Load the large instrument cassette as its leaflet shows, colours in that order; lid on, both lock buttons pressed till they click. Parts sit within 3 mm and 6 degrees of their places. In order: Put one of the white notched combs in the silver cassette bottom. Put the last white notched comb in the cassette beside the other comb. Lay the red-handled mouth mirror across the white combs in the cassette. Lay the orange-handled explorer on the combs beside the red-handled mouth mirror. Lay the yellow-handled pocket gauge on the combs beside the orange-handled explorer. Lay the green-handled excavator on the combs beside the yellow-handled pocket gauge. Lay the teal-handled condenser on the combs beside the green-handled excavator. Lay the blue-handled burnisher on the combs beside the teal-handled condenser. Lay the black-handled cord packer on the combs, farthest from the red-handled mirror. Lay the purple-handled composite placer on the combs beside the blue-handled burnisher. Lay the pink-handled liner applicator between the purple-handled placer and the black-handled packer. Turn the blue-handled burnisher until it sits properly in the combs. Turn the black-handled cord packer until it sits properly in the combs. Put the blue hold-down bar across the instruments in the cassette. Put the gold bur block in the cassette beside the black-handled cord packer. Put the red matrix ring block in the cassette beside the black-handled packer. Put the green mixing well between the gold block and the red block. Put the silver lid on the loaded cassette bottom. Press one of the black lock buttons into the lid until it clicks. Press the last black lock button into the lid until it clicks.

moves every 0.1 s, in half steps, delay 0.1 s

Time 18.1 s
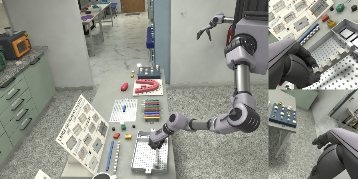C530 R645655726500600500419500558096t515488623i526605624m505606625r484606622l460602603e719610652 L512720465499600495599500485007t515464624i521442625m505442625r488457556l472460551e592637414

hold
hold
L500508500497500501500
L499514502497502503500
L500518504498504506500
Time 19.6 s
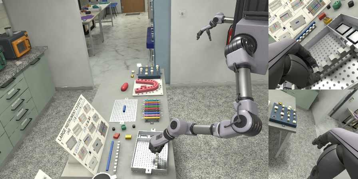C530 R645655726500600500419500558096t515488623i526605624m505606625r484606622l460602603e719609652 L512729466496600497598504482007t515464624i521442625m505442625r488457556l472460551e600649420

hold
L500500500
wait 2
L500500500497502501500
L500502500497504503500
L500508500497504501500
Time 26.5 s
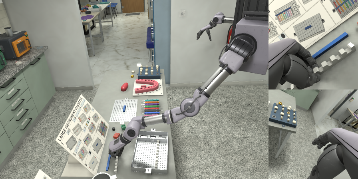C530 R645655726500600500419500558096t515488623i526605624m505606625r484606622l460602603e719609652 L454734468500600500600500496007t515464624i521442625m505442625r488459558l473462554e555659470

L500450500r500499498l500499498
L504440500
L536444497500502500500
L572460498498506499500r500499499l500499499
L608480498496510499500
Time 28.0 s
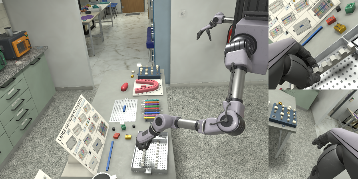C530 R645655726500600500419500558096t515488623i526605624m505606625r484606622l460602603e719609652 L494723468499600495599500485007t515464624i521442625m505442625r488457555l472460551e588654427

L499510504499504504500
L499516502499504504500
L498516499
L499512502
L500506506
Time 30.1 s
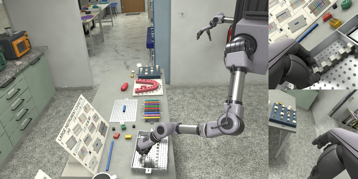C530 R645655726500600500419500558096t515488623i526605624m505606625r484606622l460602603e719610652 L494733468495600500598504483007t515464624i521442625m505442625r488457555l472460551e592661434

Lt503483494i499510496m500507497
hold
Lt502487496i499508497m500505498
Lt500496499i500503499m500502499
Lt499500500i500499500m500499500
Lt500501500
Li500499500m500499500
Lt500501500i500499500m500499500
Lt500503500i500497500m500497500
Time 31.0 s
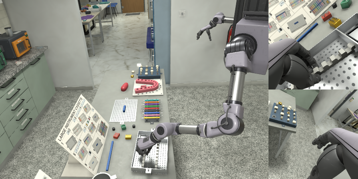C530 R645655726500600500419500558096t515488623i526605624m505606625r484606622l460602603e719610652 L494734468495600500598504483011t515466624i522440626m505441625r488457555l472460551e592661434

Lt500504500i500497500m500496500
Lt500504500m500497500
Lt500504500
hold
hold
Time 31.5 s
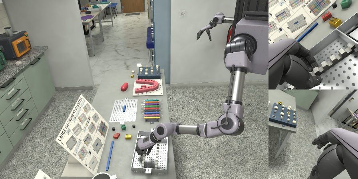C530 R645655726500600500419500558096t515488623i526605624m505606625r484606622l460602603e719610652 L494734468495600500598504483018t515470624i522437626m505437625r488457555l472460551e592661434

L500498500
L500488500
L500472500t500499500i500499500r500501503l500501502
L499450502r500501505l500501504
L500434511500504500500t500498500i500502500m500502500r500502510l501502508
L507444550499520502500i500502500m500501500
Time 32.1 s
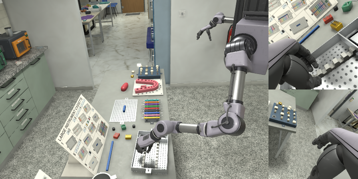C530 R645655726500600500419500558096t515488623i526605624m505606625r484606622l460602603e719609652 L494728468495600500598505483019t515471624i522437626m505437625r488458558l473461553e591657430

L516464592501536503500t500494499i500504499m500503499r500501504
L521486619502544501500t500499500i500501500m500501500r500500502
L520494621502548501500t500499500i500502500m500501500
L520498626502550501500t501494498i500504499m500504499r500500499l500500499
L521500624502550501500t500499500i500501500m500501500r500501500l500500501
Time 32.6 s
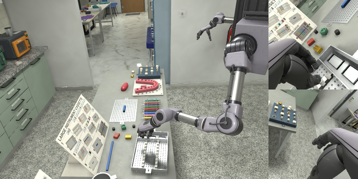C530 R645655726500600500419500558096t515488623i526605624m505606625r484606622l460602603e719610652 L497720491494600502589506454013t515467624i522440625m505439625r489460566l473462559e590662436

L520500626502550501500i500498500m500499500r500500501
L520500627502550501500r500500501l500500501
L520500626502550501500t500502501
L519500623503550499500
L519500623503550499500
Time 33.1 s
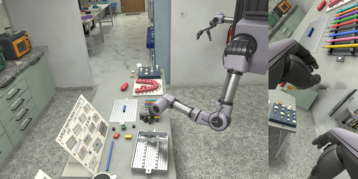C530 R645655726500600500419500558096t515488623i526605624m505606625r484606622l460602603e719610652 L503720524494600505560508420012t515467624i522439625m505439625r489460566l473462560e589676462

L519500623502550501500
L520500626502550501500
L521498624503548499500
L520500621503548499500
L517502612503544499500
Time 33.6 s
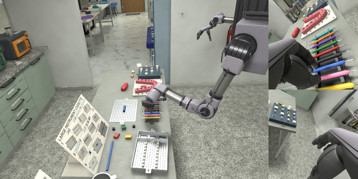C530 R645655726500600500419500558096t515488623i526605624m505606625r484606622l460602603e719610652 L508720557498600509519509402014t515467625i522439625m505439625r489460566l473462560e583678492

L512516582500532500500
L507528548500520500500
L505524519
L502508505
hold
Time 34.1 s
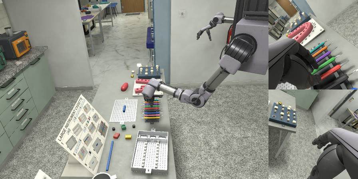C530 R645655726500600500419500558096t515488623i526605624m505606625r484606622l460602603e719610652 L512724576501599510494510401014t515467625i522439625m505439625r489460566l473462560e578673510

hold
L501518498
L501536496
L503538497
L501524498
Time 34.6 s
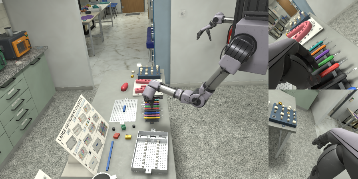C530 R645655726500600500419500558096t515488623i526605624m505606625r484606622l460602603e719610652 L512728575501599510494510401014t515467625i522439625m505439625r489460566l473462560e578673510

L500512500
hold
L500502500
Lt500497500i500501500m500501501
Lt500494500i500505500m500504501
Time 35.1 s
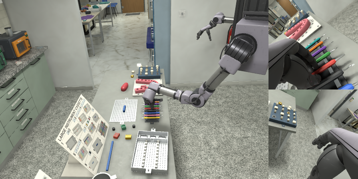C530 R645655726500600500419500558096t515488623i526605624m505606625r484606622l460602603e719609652 L512731575500599510494510401013t515467625i522439625m505439625r489460566l473462560e577673510

Lm500504500
Li500505500m500506500
Lt500496499i500501500m500502499
Lt501492497i500503499m500503498r500500498l500500498
Lt501489496i500504498m500504497r500500497
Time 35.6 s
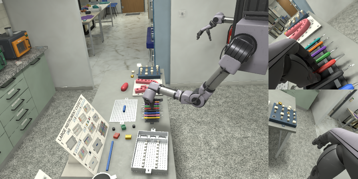C530 R645655726500600500419500558096t515488623i526605624m505606625r484606622l460602603e719609652 L512731575500599510494510401007t515465625i521442626m505443626r489460566l473462560e578673510

Lr500500497l500500497
Li500505498m500506498r500500497
Lt501490497r500500497l500500498
Lr500500497l500500498
L500498500
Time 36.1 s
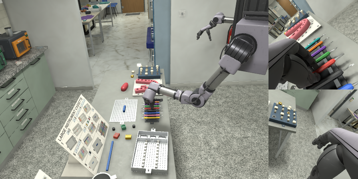C530 R645655726500600500419500558096t515488623i526605624m505606625r484606622l460602603e719610652 L512731575500599510494510401006t515463624i521442625m505443626r489460562l473462556e578673510

L500486500m500505498r500499497l500500498
L499470497
L499450487r500499497l500499498
L497442469
L493458429500502500500
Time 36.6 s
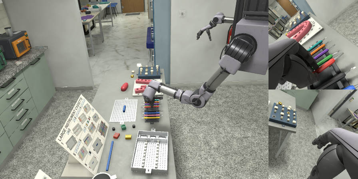C530 R645655726500600500419500558096t515488623i526605624m505606625r484606622l460602603e719609652 L512725574500599510494510401006t515463624i521442625m505443626r488459558l473462554e578673508

L490482393r500499499l500499498
L489498374501504498500
L488502375
L487502373
L489502374500502500500
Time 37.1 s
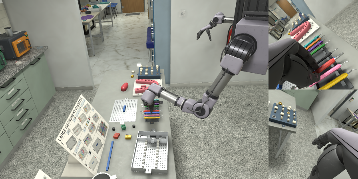C530 R645655726500600500419500558096t515488623i526605624m505606625r484606622l460602603e719609652 L509720548500599511492511401006t515463624i521442625m505443626r488458556l472461551e576675484

L489500372500504500500
L488500375
L489500374501502498500
L488500375501502498500
L487500371500504500500
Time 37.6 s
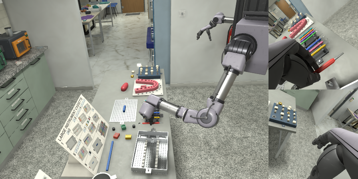C530 R645655726500600500419500558096t515488623i526605624m505606625r484606622l460602603e719609652 L507720515500599511490511401006t515463624i521442625m505443626r488458556l472461551e573664452

L489500374
L489500374498502499500
L489500374499502497500
L487500377501504498500
L489500378
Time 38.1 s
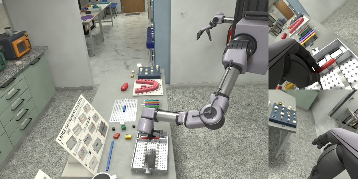C530 R645655726500600500419500558096t515488623i526605624m505606625r484606622l460602603e719609652 L503720482501599510488510401006t515463624i521442625m505443626r488458556l472461551e569645431

L490502376500502500500
L489506384498502499500
L491522422
L496536455
L501530485
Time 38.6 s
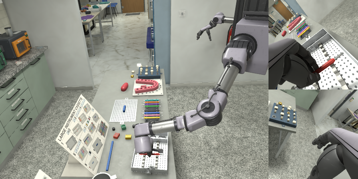C530 R644655726500600500419500558096t515488623i526605624m505606625r484606622l460602603e719609652 L500721453501599511486511402006t515463624i521442625m505443626r488458556l472461551e564640430

L501512498
hold
hold
hold
hold
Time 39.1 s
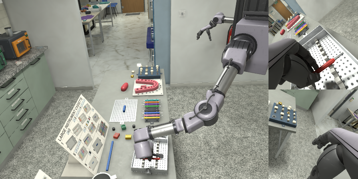C530 R645655726500600500419500558096t515488623i526605624m505606625r484606622l460602603e719609652 L501725451501599510486510402006t515463624i521442625m505443626r488458556l472461551e563642433

hold
L499500502
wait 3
L497510497501506503500
L496522494501508503500
L499524497502506501500
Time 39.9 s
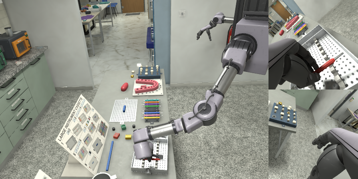C530 R645655726500600500419500558096t515488623i526605624m505606625r484606622l460602603e719609652 L500726451501599511483511402006t515463624i521442625m505443626r488458556l472461551e562643435

L500520500t501492498i500504499m500504498r500499500l500499500
L500510500t500497500i500501500m500501500r500499500
Lt500501500i500499500m500499500r500501500l500501500
Lr500501500l500501500
Li500499500m500499500
